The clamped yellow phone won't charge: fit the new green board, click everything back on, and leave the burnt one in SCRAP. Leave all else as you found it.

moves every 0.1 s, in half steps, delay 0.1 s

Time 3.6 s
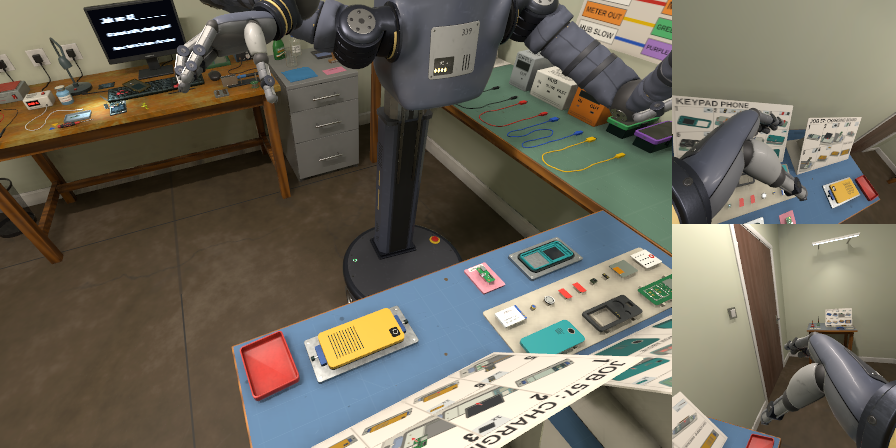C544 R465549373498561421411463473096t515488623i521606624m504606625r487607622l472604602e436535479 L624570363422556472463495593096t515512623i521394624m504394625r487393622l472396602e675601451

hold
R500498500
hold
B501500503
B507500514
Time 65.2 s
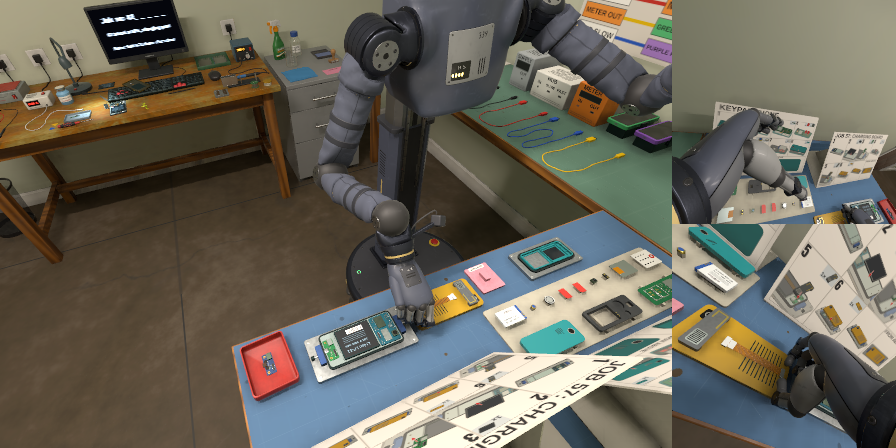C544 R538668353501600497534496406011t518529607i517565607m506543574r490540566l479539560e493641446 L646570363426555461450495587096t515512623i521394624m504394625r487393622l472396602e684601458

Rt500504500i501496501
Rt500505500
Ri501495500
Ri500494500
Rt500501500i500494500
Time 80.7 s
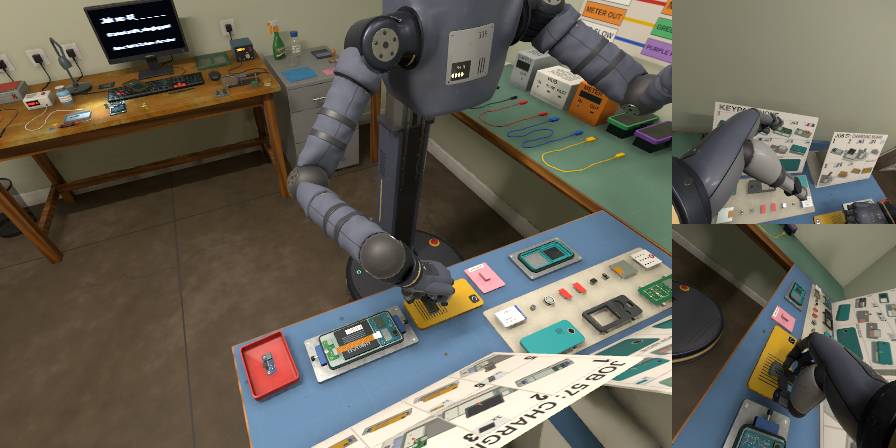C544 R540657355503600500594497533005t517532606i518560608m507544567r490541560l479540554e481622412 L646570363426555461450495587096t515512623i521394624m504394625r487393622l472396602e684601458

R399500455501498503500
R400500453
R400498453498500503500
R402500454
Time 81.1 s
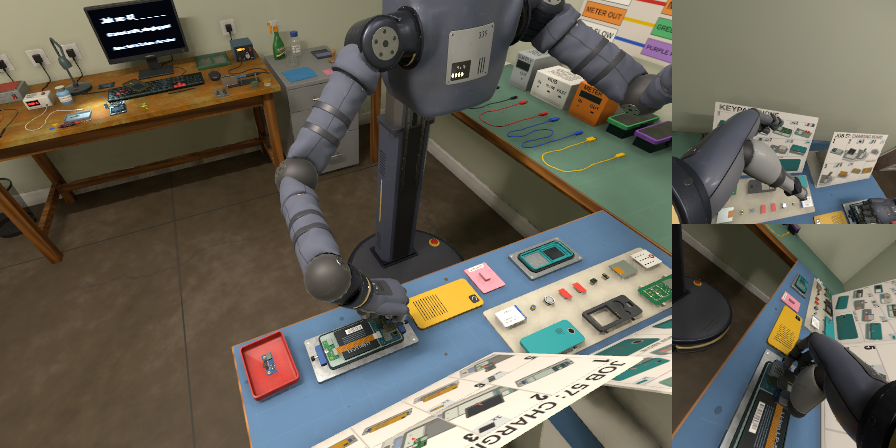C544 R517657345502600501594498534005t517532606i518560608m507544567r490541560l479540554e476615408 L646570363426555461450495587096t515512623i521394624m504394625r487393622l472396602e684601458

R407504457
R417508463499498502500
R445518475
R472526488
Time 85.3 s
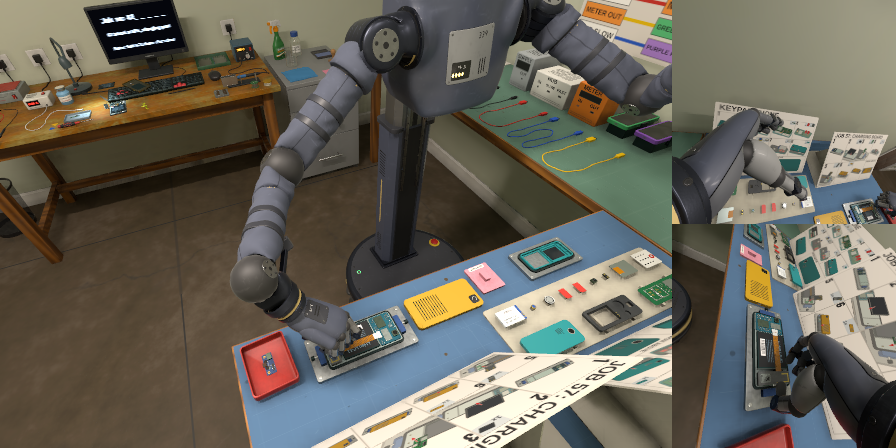C544 R494656333500600499598500482018t517524606i517570608m507544574r490540566l479539560e469611411 L646570363426555461450495587096t515512623i521394624m504394625r487393622l472396602e684601458

R502488497500536500500
R501492498500522500500
hold
hold
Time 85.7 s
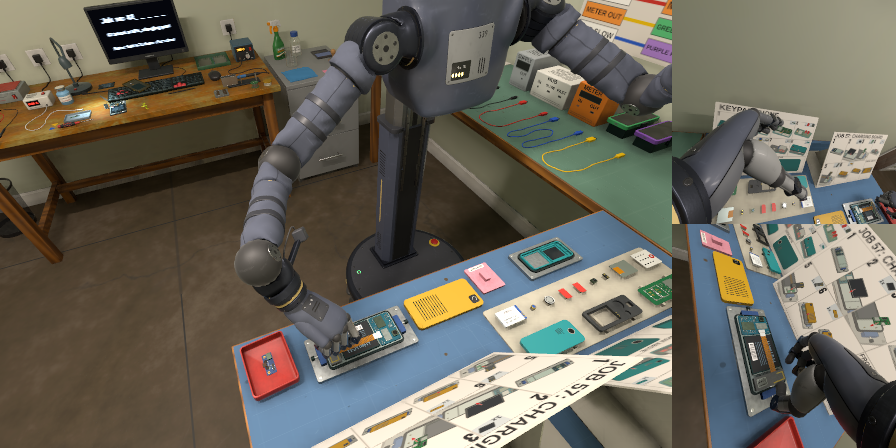C544 R494653332499600499592500461018t517524606i517570608m507544574r490540566l479539560e467612416 L646570363426555461450495587096t515512623i521394624m504394625r487393622l472396602e684601458

hold
R527500513500510500500
R555500525500520500500
R576500537500528500500
R587500542499532497500
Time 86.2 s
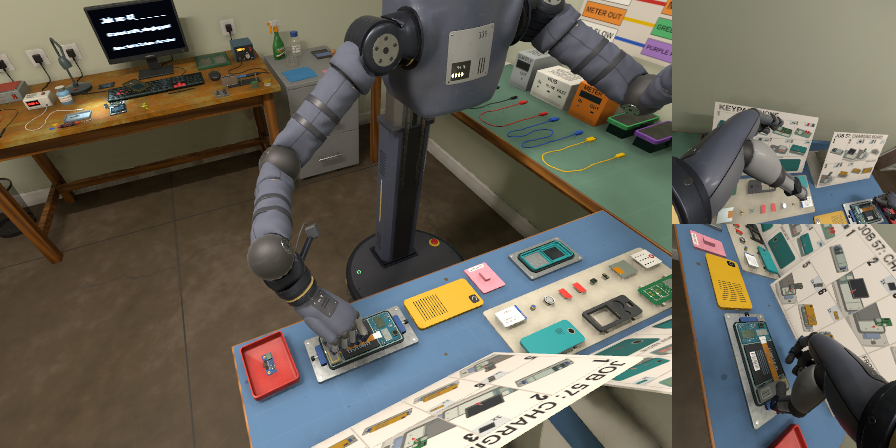C544 R500654335499600500589500455018t517524606i517570608m507544574r490540566l479539560e466615420 L646570363426556461450495587096t515512623i521394624m504394625r487393622l472396602e684601458

R592500545499534497500
R594500546500536500500
R594500546502536501500e535544527
R595500544501536498500
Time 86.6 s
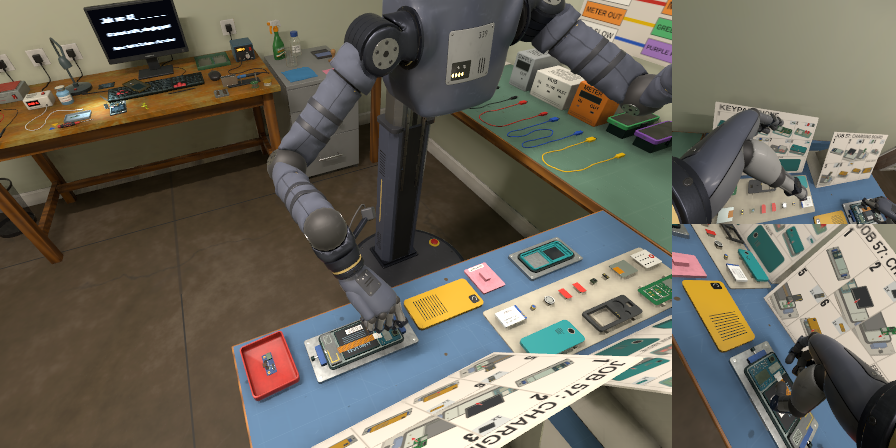C544 R519654344499600499575500434018t517524606i517570608m507544574r490540566l479539560e469622429 L646570363426555461450495587096t515512623i521394624m504394625r487393622l472396602e684601458

R595500544501536498500
R594500546500536500500
R589500543500534500500
R582500539500532500500
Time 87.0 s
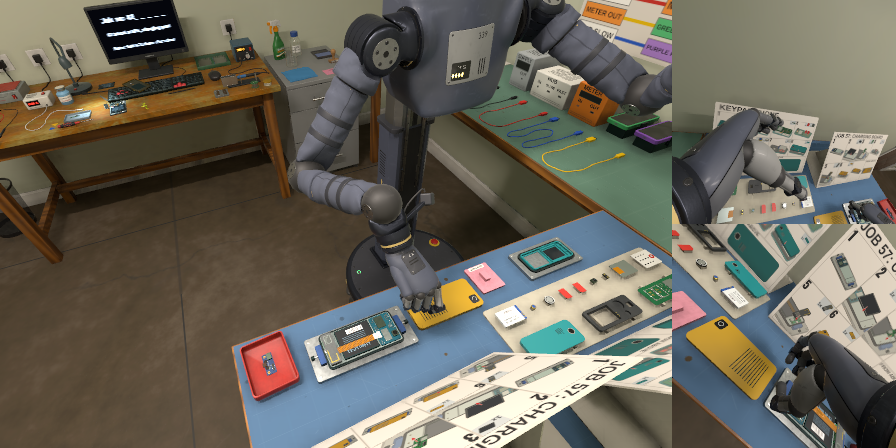C544 R540654354500600500554500416018t517524606i517570608m507544574r490540566l479539560e481632433 L646570363426555461450495587096t515512623i521394624m504394625r487393622l472396602e684601458

R562504529500524500500
R540508519500516500500
R518506508
hold
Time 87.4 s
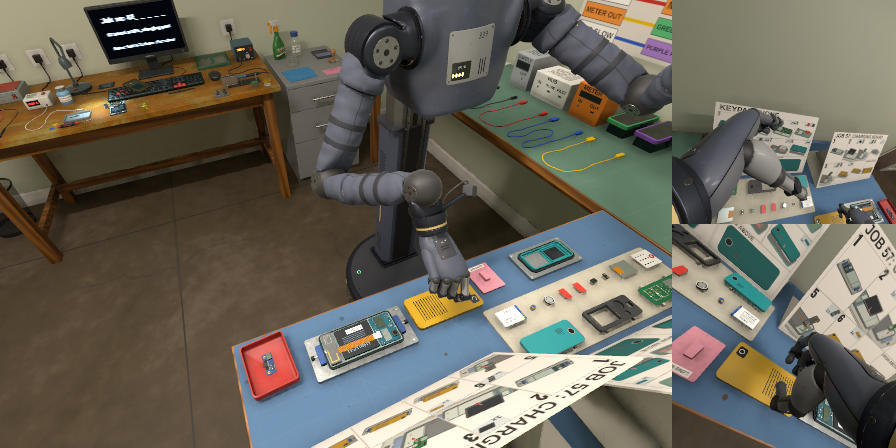C544 R554655360500600500537500407018t517524606i517570608m507544574r490540566l479539560e493639435 L646570363426555461450495587096t515512623i521394624m504394625r487393622l472396602e684601458

hold
hold
hold
Rt500498504i500503506m499500504
Rt501489514i501514515m499505523
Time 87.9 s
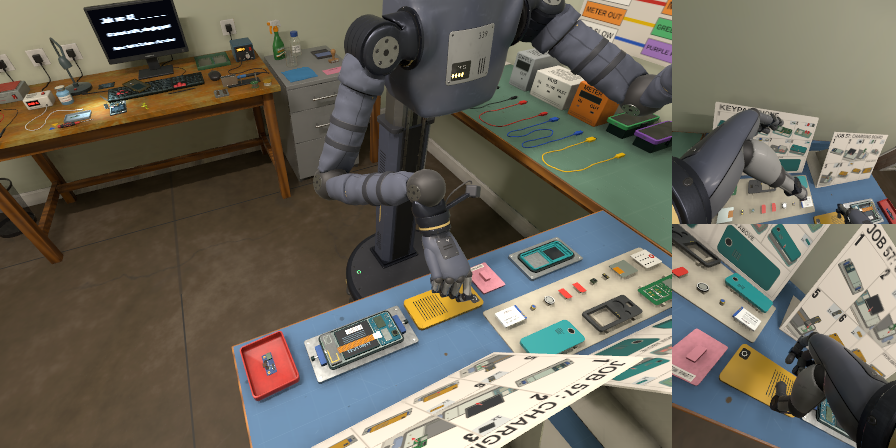C544 R555655360500600500537500407018t517524606i517570608m507544574r490540566l479539560e494639435 L646570363426555461450495587096t515512623i521394624m504394625r487393622l472396602e684601458

Rt502476518i504527517m498528544
Rt498468512i506529509m498552544
Rt498475503i505517502m498553526
Rt497487499i504507499m503534507
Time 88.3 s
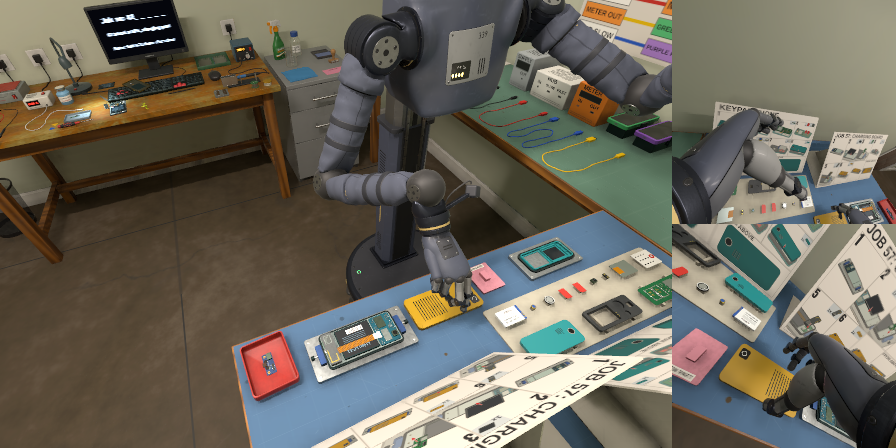C544 R555655360500600500537500407079t517496625i521601625m503580623r490540566l479539560e494639435 L646570363426555461450495587096t515512623i521394624m504394625r487393622l472396602e684601458

Rt499495498i502503499m503517500
Rt499498499
R500504500t500503501i500494501m501494500
R499526502t500510501i500491501m500494500
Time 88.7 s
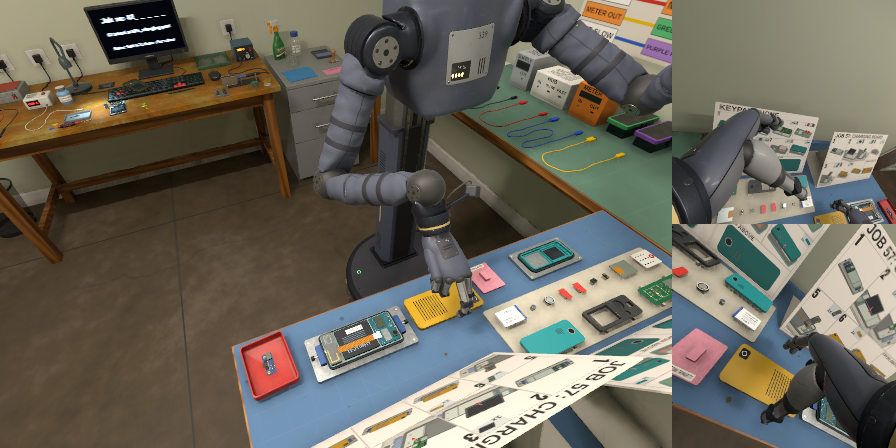C544 R555655360500600500537500407096t515488623i524605624m506605625r490540566l479539560e494639435 L646570363426555461450495587096t515512623i521394624m504394625r487393622l472396602e684601458

R499548502m500494500
R499552502t500506501i500498500
R502544501t500513501i500494501m500491500r500500498l500501498
R502526501t499500500i500499500m500498500r501500500l500500499
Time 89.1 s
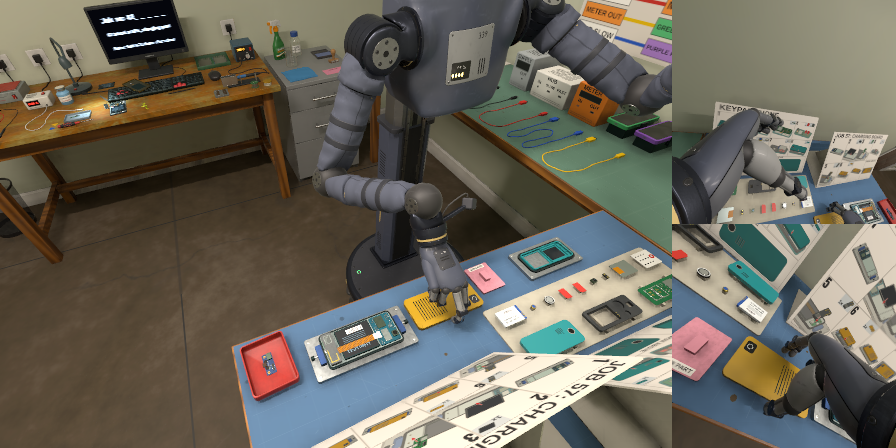C544 R554664360500600500537500407085t515498624i524596625m506598625r490540566l479539560e493640439 L646570363426555461450495587096t515512623i521394624m504394625r487393622l472396602e684601458

Rt500498500r500500501
Rt500494499i500503499r500500501l500500501
Rm500503501
Rt500503500i500496500m500496501
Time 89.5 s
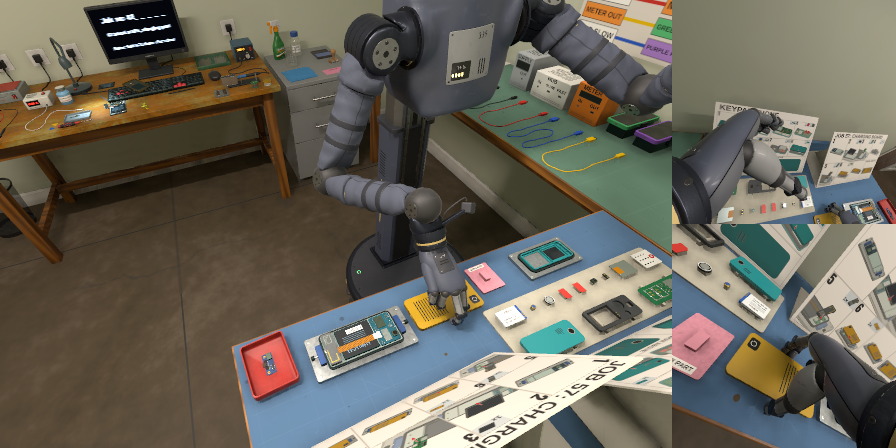C544 R555666360500600500537500407083t515498625i524595625m506594625r490540566l479539559e493640440 L646570363426555461450495587096t515512623i521394624m504394625r487393622l472396602e684601458

Rt500505500i500494500m500495500
Rt500505500i500494500m500495500
Rt500504500i500494500m500495500
Rt500501500i500499500m500495500
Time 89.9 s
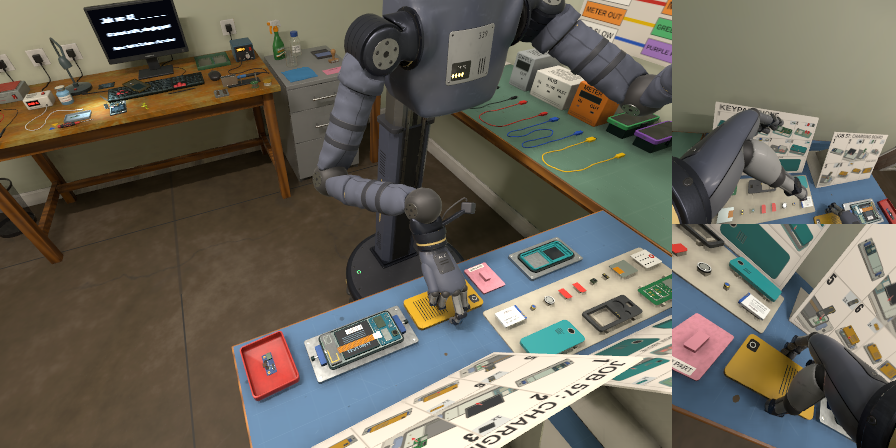C544 R555666360500600499537499407075t515501624i524590625m506591625r490540566l478539560e493640440 L646570363426555461450495587096t515512623i521394624m504394625r487393622l472396602e684601458

Rm500495500
Rm500495500
Rt500505500i500496500m500499500
Rt500511500i500493500m500496500r500500498l501500498
Rt501517501i500491501m500493500r500500497
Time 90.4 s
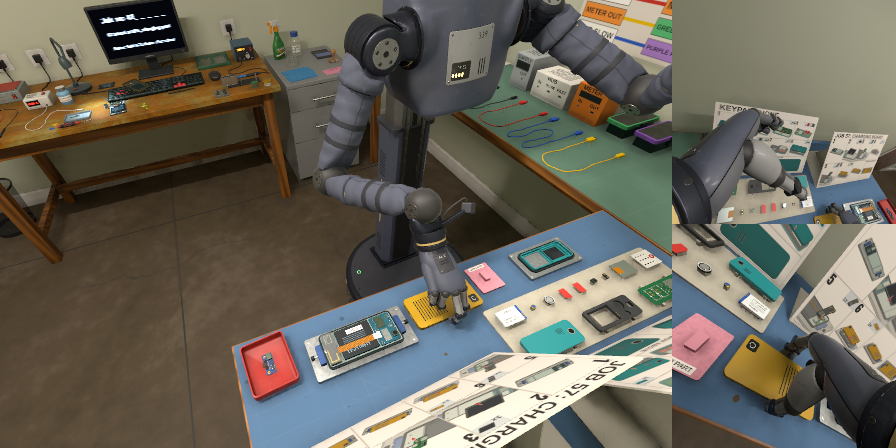C544 R555666360500600499537499407074t515501624i524589625m506590625r490540566l478539560e493640440 L646570363426555461450495587096t515512623i521394624m504394625r487393622l472396602e684601458

Rr500500497l501500497
Rt501516500i499490500m500491499r500500497
R500498500r500500497l501500497
R500494500r500500497
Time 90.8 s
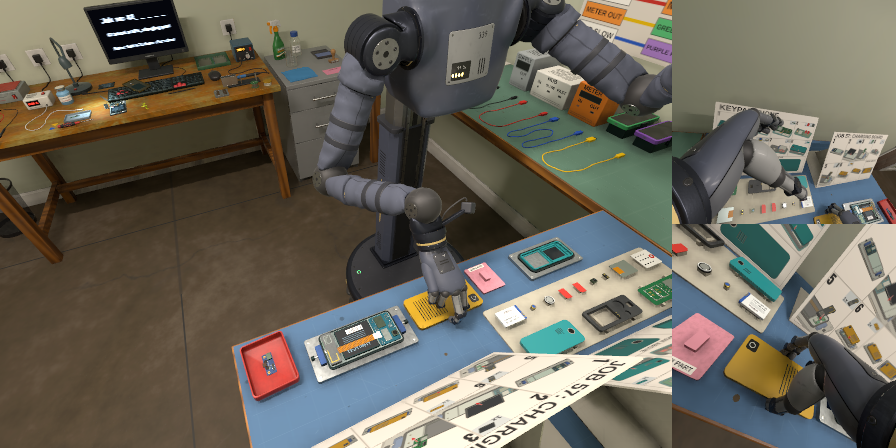C544 R555666360500600500537500407072t515503624i524588625m507589625r490540562l479539556e493640440 L646570363426555461450495587096t515512623i521394624m504394625r487393622l472396602e684601458

R500484500
R498476499t501517500m500493500r500500497l500500498
R498468499
R500462500
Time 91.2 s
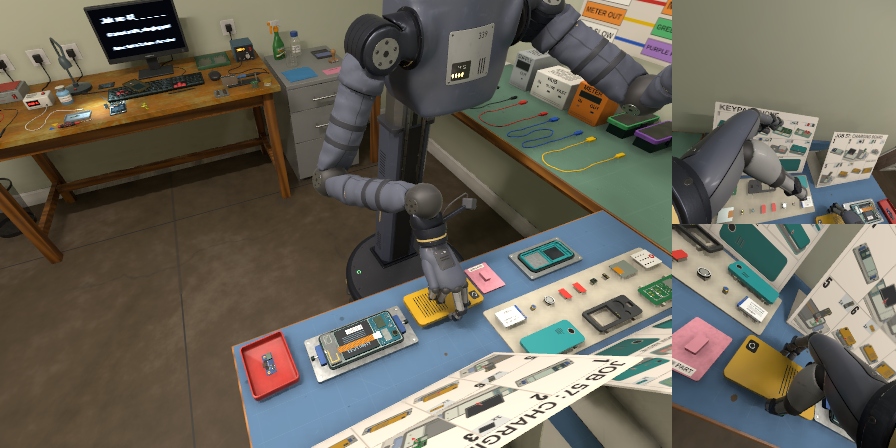C544 R554662360500600500537500407072t515502624i524588625m507589625r490540559l479539554e493640439 L646570363426555461450495587096t515512623i521394624m504394625r487393622l472396602e684601458

R500474500r500501498l500501498
hold
hold
Rr499501499l500501499
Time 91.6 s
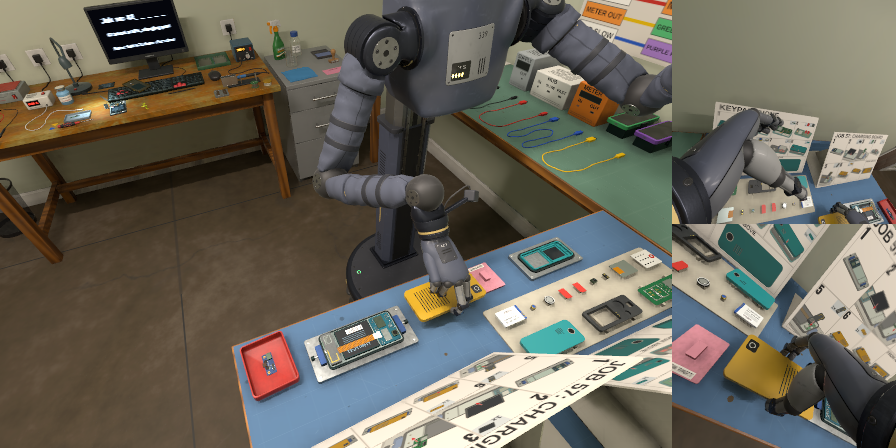C544 R554658360500600500537500407072t515502624i524588625m507589625r491540557l479540551e494639437 L646570363426555461450495587096t515512623i521394624m504394625r487393622l472396602e684601458

R497498498
R480488491
R457480479r500502499l500501500
R433484468
R418492459
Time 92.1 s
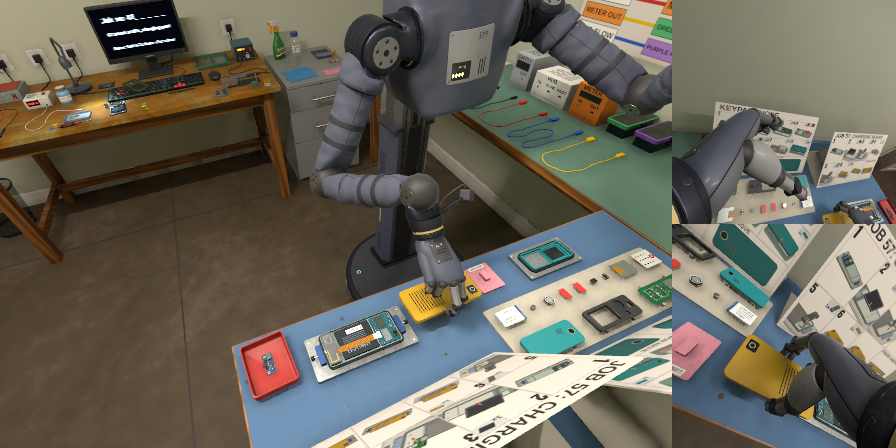C544 R550656358500600500537500407072t515502624i524588625m507589625r490542556l478541551e491638435 L646570363426555461450495587096t515512623i521394624m504394625r487393622l472396602e684601458

R409496454500502500500e457478498
R407498453
R408500455
R408498455
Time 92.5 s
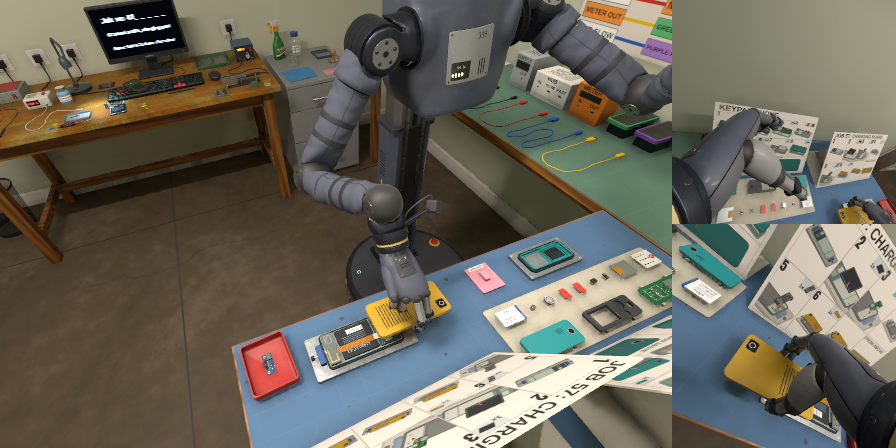C544 R531655349500600500536500407072t515502624i524588625m507589625r490543556l478542551e481633434 L646570363426555461450495587096t515512623i521394624m504394625r487393622l472396602e684601458

R414500457
R424504463
R451514476
R477520489
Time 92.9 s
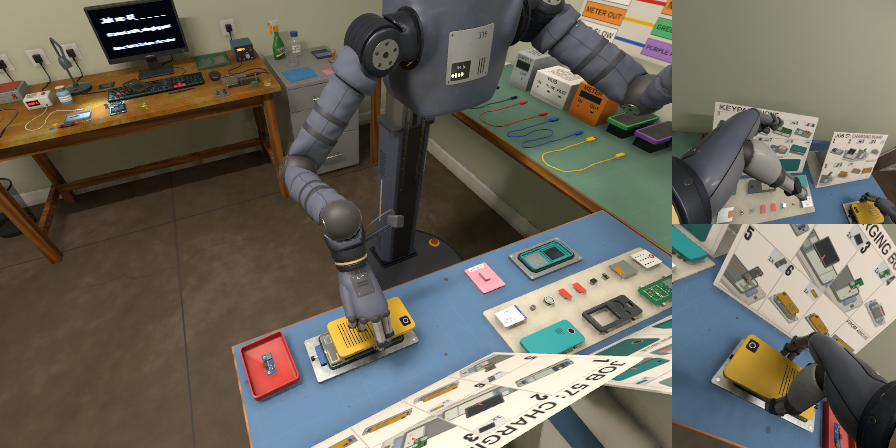C544 R512655340500600500536500407072t515502624i524588625m507589625r490543556l478542551e473627433 L646570363426555461450495587096t515512623i521394624m504394625r487393622l472396602e684601458

R493514496
R498504499
hold
hold
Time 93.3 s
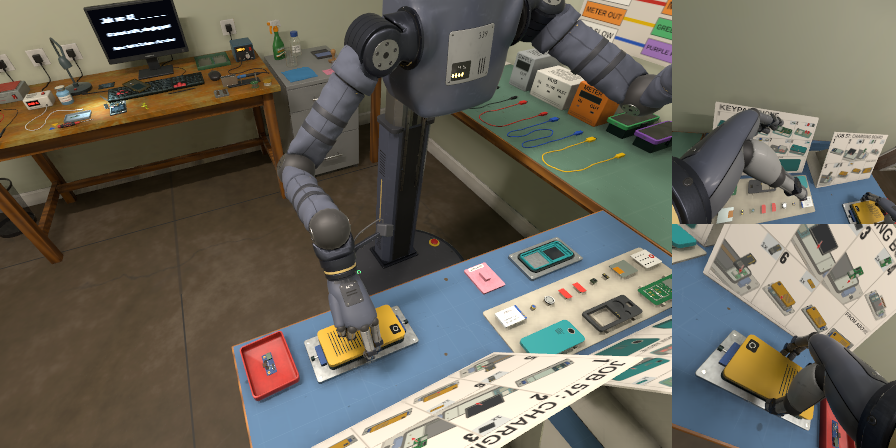C544 R509658338500600500536500407072t515502624i524588625m507589625r490543556l478542551e473627433 L646570363426555461450495587096t515512623i521394624m504394625r487393622l472396602e684601458

R502504501500502500500
R502508501
R499510502
R499512502t502517500
R500510500
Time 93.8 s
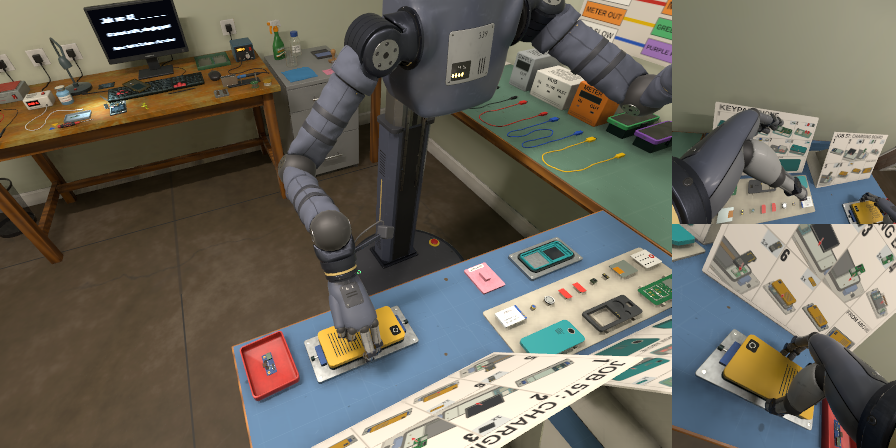C544 R509659338500600500535500407072t515502624i524588625m507589625r490543556l478542551e473627433 L646570363426555461450495587096t515512623i521394624m504394625r487393622l472396602e684601458

R500510500
R500510500
R500512500
R500512500
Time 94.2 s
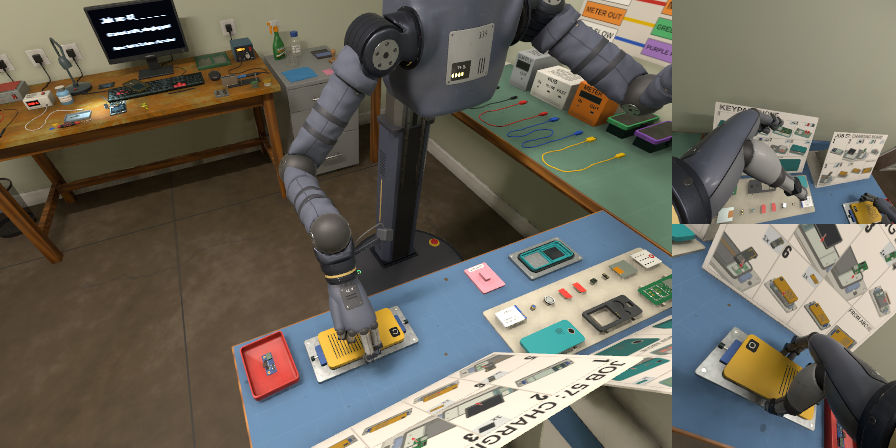C544 R509661338500600500536500407072t515502624i524588625m507588625r490543556l478542551e474628434 L646570363426555461450495587096t515512623i521394624m504394625r487393622l472396602e684601458

hold
R500506500
R500500500
R500498500
R500498500
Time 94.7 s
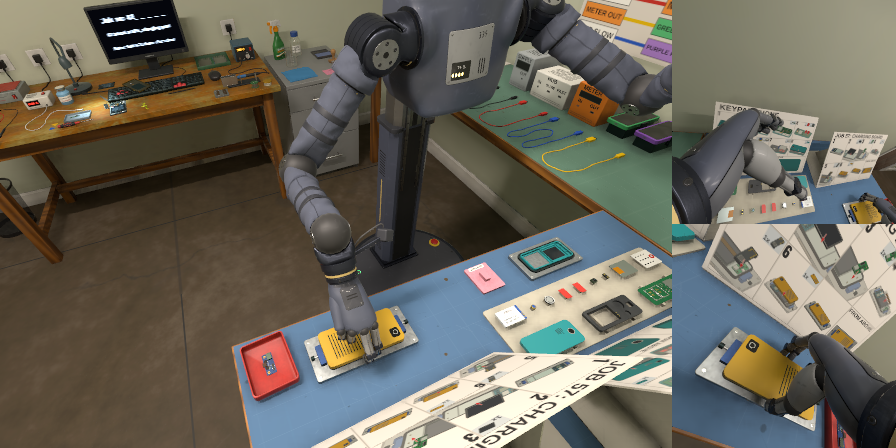C544 R509661338500600500536500407072t515502624i524588625m507588625r490543556l478542551e474628434 L646570363426555461450495587096t515512623i521394624m504394625r487393622l472396602e684601458

hold
R500498500
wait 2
R500500500t501509500i500496500m500497500
R500502500t500501500i500500501m500500501
Rt500499500i500502500m500502500
R500498500t500498500i500503500m500503500
R500478500t500497500i500504499m500504499
R499452502498500499500t500493500i500509500m500508500r500499502l500499501
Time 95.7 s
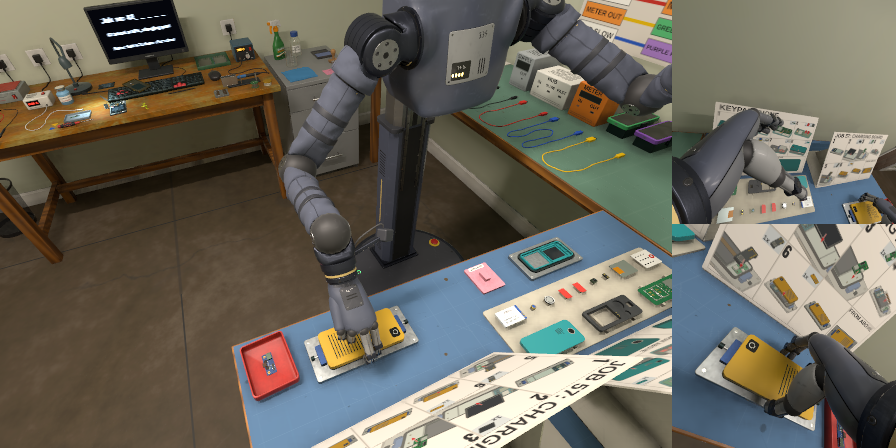C544 R509661338500600500536500407076t515500624i524590625m507590625r490543556l478542551e473628434 L646570363426555461450495587096t515512623i521394624m504394625r487393622l472396602e684601458

R500440504492504498500t500496500r500497503l501498505
R499440509481506496500r500498506l500499503
R498446511474510494500r500499504l501499506e506516541
R497452512469512493500i500499500l500499504e515524553
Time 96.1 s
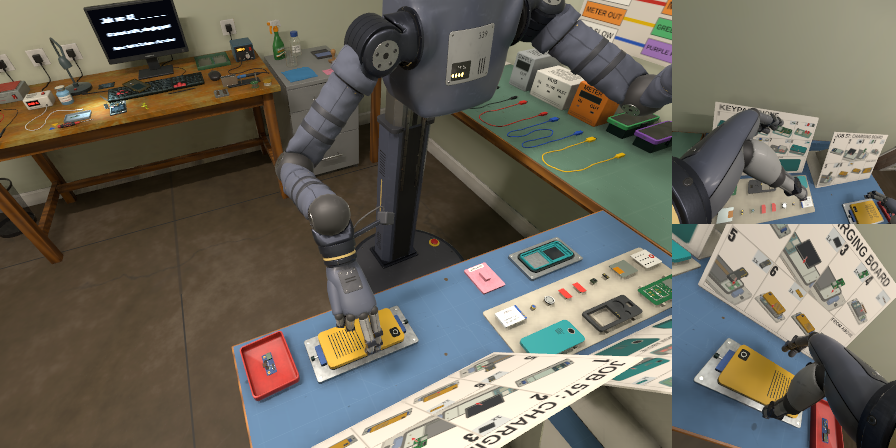C544 R509649339501600493533493406089t515495624i524599625m507598625r490540559l478540554e472627435 L646570363426555461450495587096t515512623i521394624m504394625r487393622l472396602e684601458

R498456515467512492500r500500502e521526559
R497458517465512493500r500500502l500500502e524526563
R497460521465512493500r500500502e529526566
R496462523467512492500r500500502l501500501
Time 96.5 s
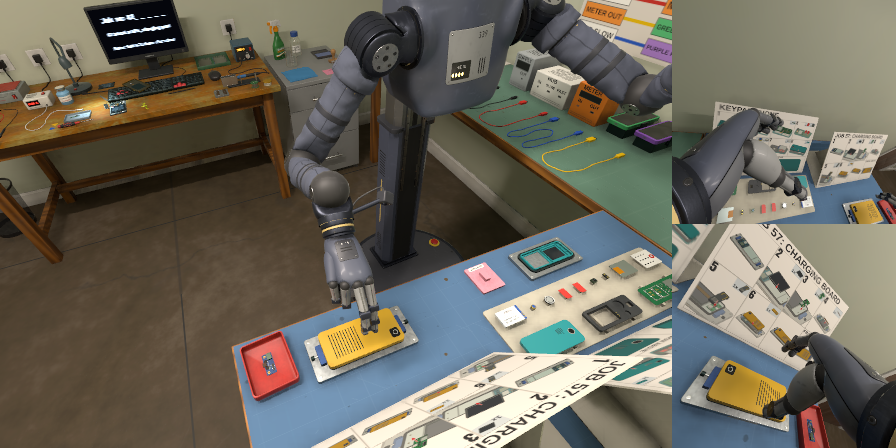C544 R508639341505595468524468408089t515495624i524598625m507598625r490540563l478539558e476632447 L646570363426555461450495587096t515512623i521394624m504394625r487393622l472396602e684601458

R496464527467512492500r500500502
R494468529465512493500r500500502
R494470534465512493500
R492474537466512494500
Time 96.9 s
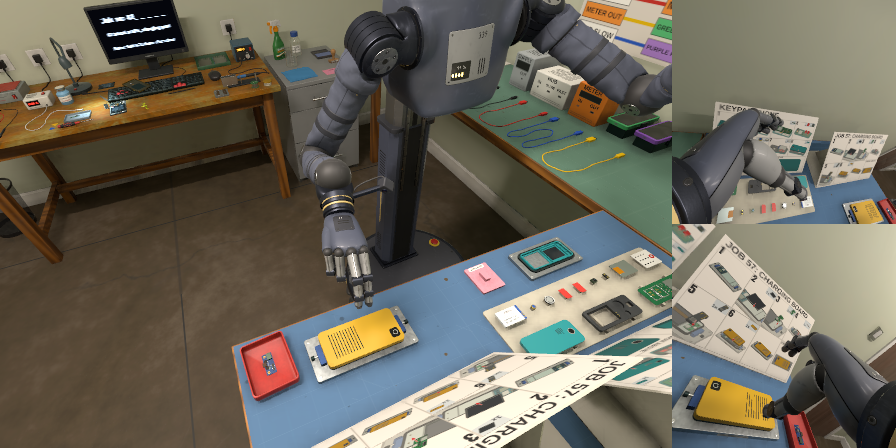C544 R507630346505583444513444418089t515495624i524598625m507598625r490540565l479539559e484637463 L646570363426555461450495587096t515512623i521394624m504394625r487393622l472396602e684601458

R492478537467512492500
R495484536469510493500
R496490523480506495500
R498498508
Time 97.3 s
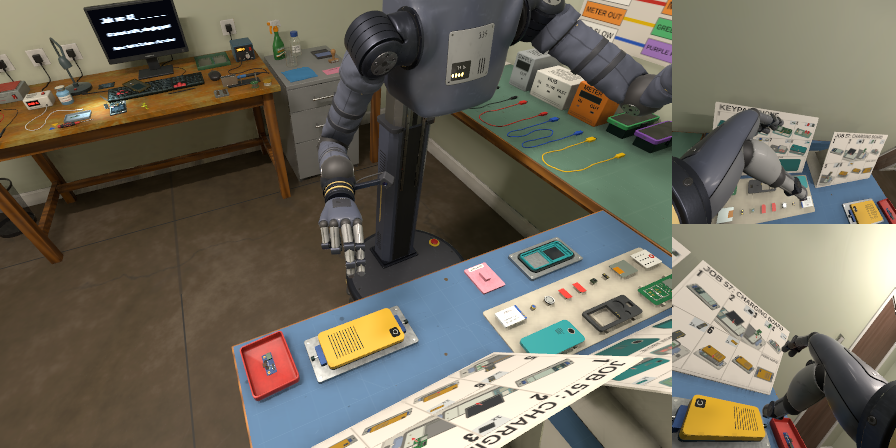C544 R506624353503567425504425434089t515495624i524598625m507598625r490540566l479539559e496638479 L646570363426555461450495587096t515512623i521394624m504394625r487393622l472396602e684601458

hold
hold
hold
hold
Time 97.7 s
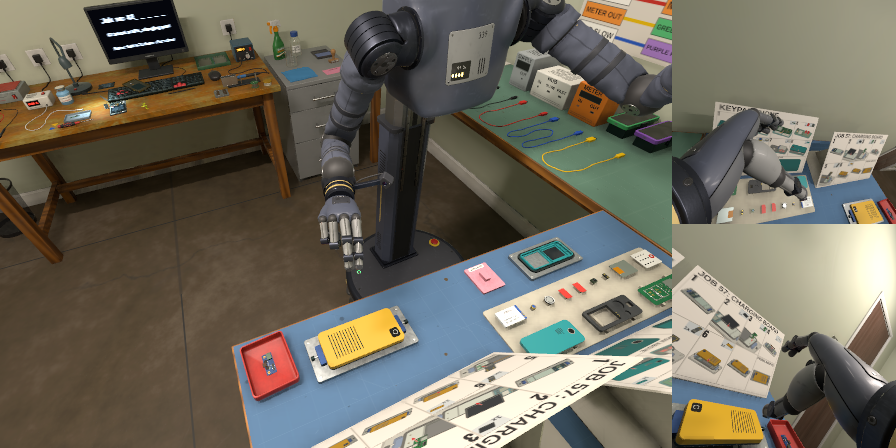C544 R505624354503564423502423436089t515495624i524598625m507598625r490540566l479539559e497638481 L646570363426555461450495587096t515512623i521394624m504394625r487393622l472396602e684601458

hold
hold
hold
hold
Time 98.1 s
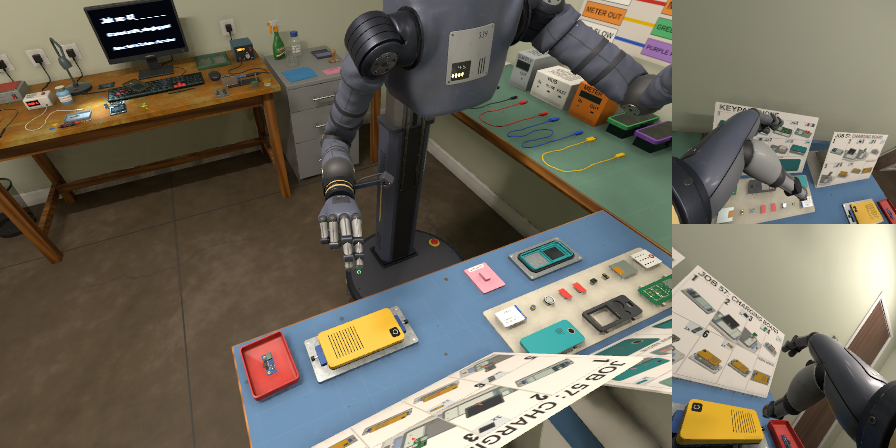C544 R506624354503564423502423436089t515495624i524598625m507598625r490540566l479539559e497638481 L646570363426555461450495587096t515512623i521394624m504394625r487393622l472396602e684601458

hold
hold
hold
hold
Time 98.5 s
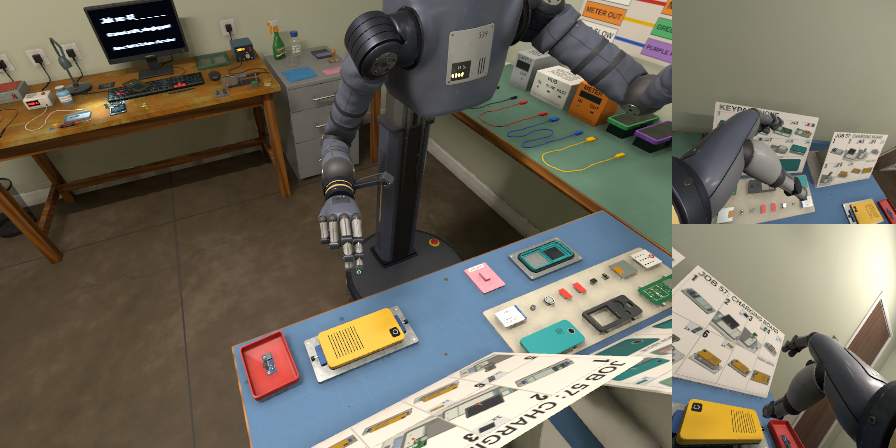C544 R506624354503564423502423436089t515495624i524598625m507598625r490540566l479539559e497638481 L646570363426555461450495587096t515512623i521394624m504394625r487393622l472396602e684601458

done
